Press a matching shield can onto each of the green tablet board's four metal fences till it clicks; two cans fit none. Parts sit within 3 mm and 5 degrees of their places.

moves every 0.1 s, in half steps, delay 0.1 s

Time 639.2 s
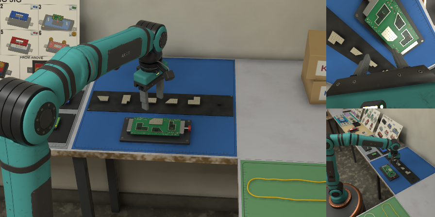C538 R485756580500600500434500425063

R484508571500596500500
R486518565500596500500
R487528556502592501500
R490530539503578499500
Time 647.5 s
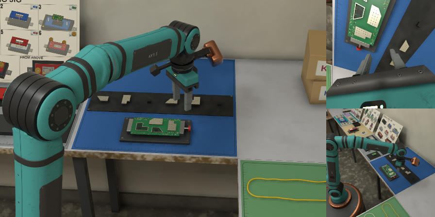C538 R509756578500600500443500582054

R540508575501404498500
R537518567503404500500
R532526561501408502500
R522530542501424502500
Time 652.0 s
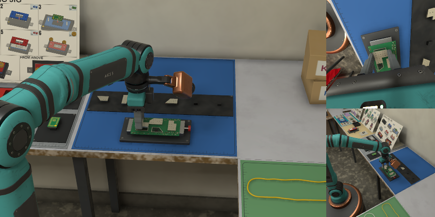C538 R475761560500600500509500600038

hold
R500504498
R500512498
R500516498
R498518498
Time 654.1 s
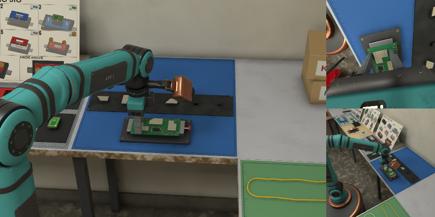C538 R475764560500600500510500600045

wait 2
R500486498
R496474502
R480460524
R459456552500500500495
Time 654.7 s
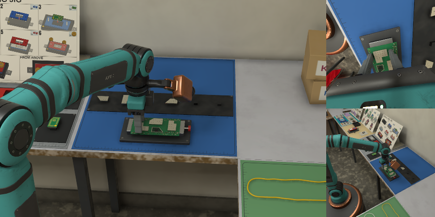C538 R475763560500600500510500600046

R437460580
R425470596
R419480602
R417488604
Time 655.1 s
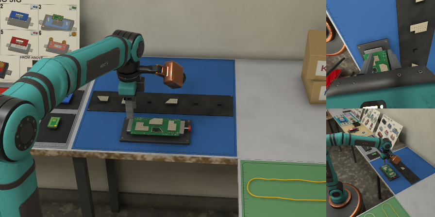C538 R468757571500600500510500600041

R418498606
R417504604
R421516600
R428524591
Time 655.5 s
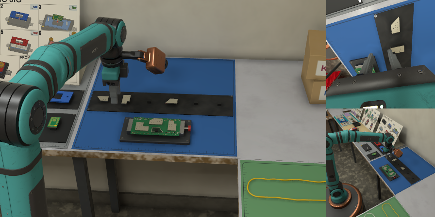C538 R454756588500600500510500600041

R446530567
R466530541
R484522518
hold
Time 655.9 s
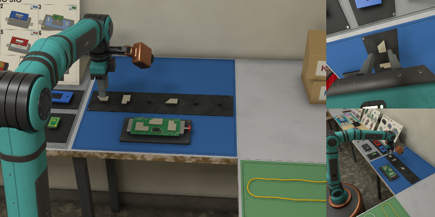C538 R445761601500600499510500600041

hold
hold
hold
R500508498
R500518496
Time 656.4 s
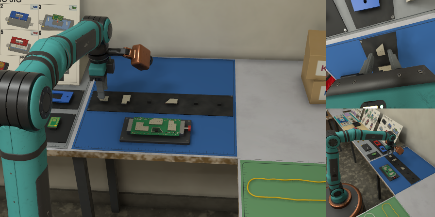C538 R444762602500600500510500600041

R500526496
R500526498
R500520498
R500514498
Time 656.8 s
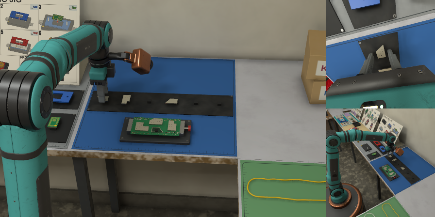C538 R444766602500600500510500600041

hold
hold
hold
R498498498500500500472
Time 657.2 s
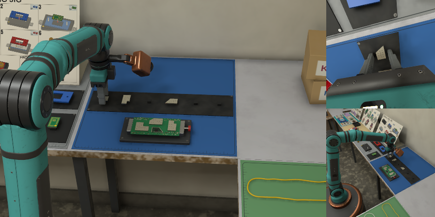C538 R444768602500600500510500600041

hold
hold
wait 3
R500486500
R500474498502498500500
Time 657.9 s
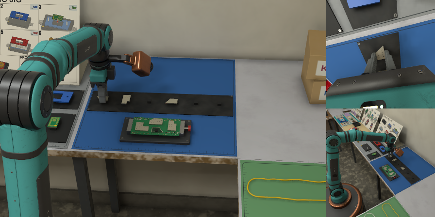C538 R444768602500600500510500600024

R505462491502488500500
R514460483500472500500
R528462470500446498500
R538466458500422498500
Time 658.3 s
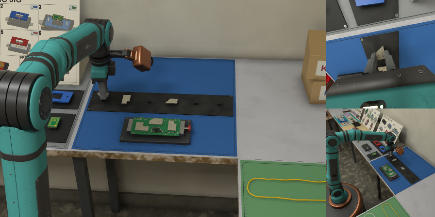C538 R445763600500600500501500600024

R546472449500406498500
R549476447500400500500
R550482446500398500500
R550486444500398500500
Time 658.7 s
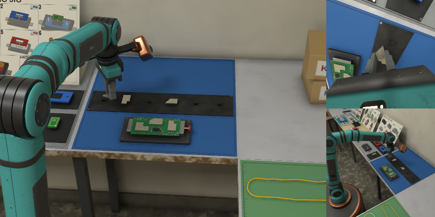C538 R453759593500600500452500587024

R551488445500398500500
R550490443500398500500
R550490445500398500500
R551494445500398500500
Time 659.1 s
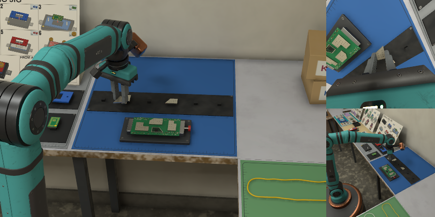C538 R461757584500600500412500547024

R552494444499398498500
R551496443499398498500
R552498443500398498500
R551498443500396500500
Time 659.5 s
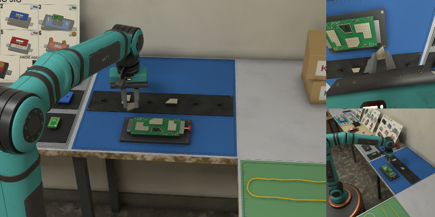C538 R469757575500600500400500491024

R552498444500396500500
R550500443498396499500
R550502445498398499500
R549504444498398499500
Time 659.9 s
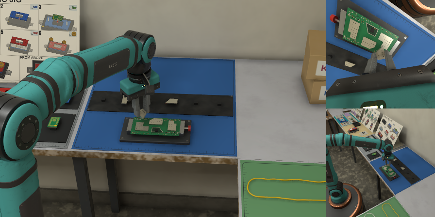C538 R478757566500600501422501437024

R548508446499398499500
R543514451499400498500
R534516462497418499500
R521514477498438501500
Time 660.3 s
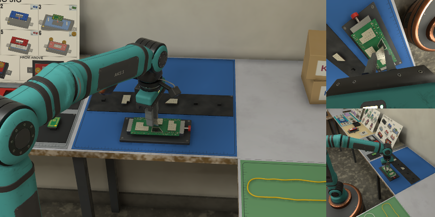C538 R486759558500600501469501405024

R509508487498466501500
R503504495500484500500
hold
hold
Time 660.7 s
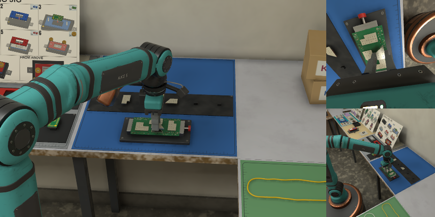C538 R488761556500600500490500401024

R498498498
R498496498500498500500
hold
hold
R498498498
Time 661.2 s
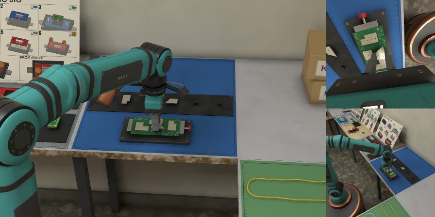C538 R488761556500600500491500400024

hold
hold
R498498498
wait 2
R498506498
R498512496
R498518496
R498516498
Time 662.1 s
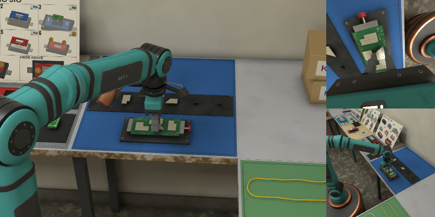C538 R488762556500600500491500400024

R498510498
R498506498500500500510
R498502498500500500504
R498500498
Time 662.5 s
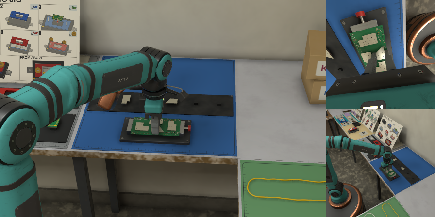C538 R488764556500600500491500400030

R498490502
R498478498
R498478498
hold
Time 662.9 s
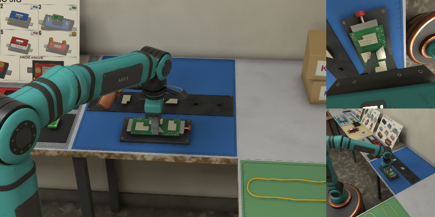C538 R488764556500600500491500400028

hold
hold
R500496496502500498473
R502496496
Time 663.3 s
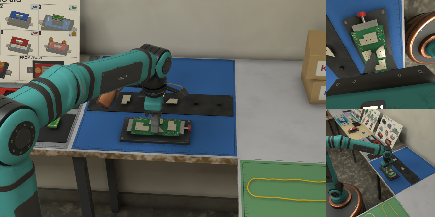C538 R488762556500600500491500400028

R502498496
R502500498500500500500
R500504498
R500506498
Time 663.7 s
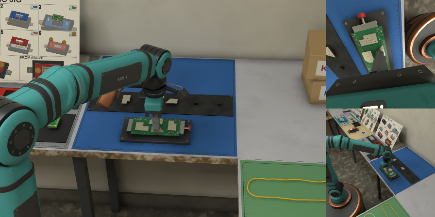C538 R488762556500600500491501400000

R498510498
R498514498
R498516498
R498518498
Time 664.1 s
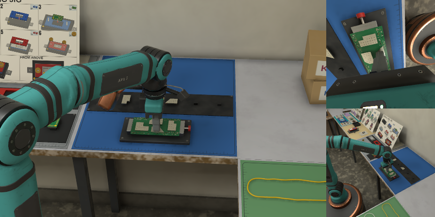C538 R488763556500600500491500400000

R498520498
hold
hold
R498498498
R498476498
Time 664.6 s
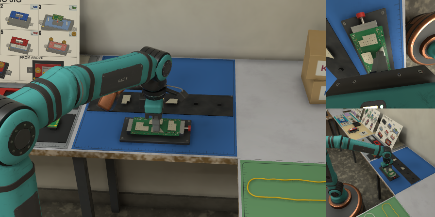C538 R488764556501600501490501400000

R498444498
R498414496500500500540
R498398496500500500540
R498398496500500500540
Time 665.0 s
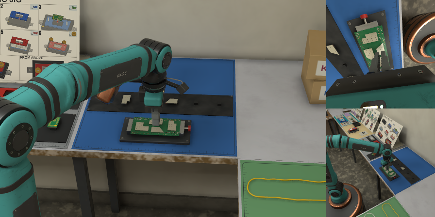C538 R488756556500600500491500400017

R500416498500500500540
R500438498500500500540
R500464498500500500540
R498484498500500500523
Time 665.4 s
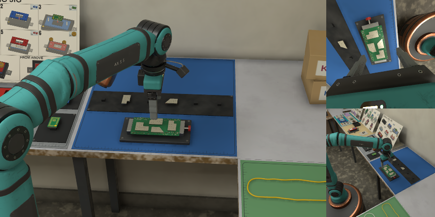C538 R488743556500600500491500400097

hold
hold
hold
hold
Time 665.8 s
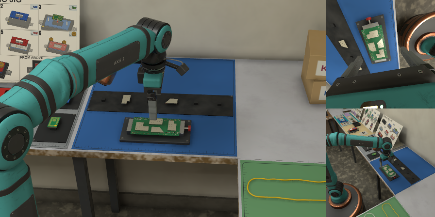C538 R488742556500600500491500400110

hold
hold
hold
hold
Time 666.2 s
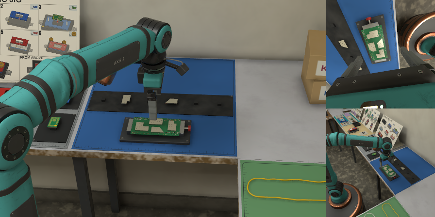C538 R488742556500600500491500400110

done
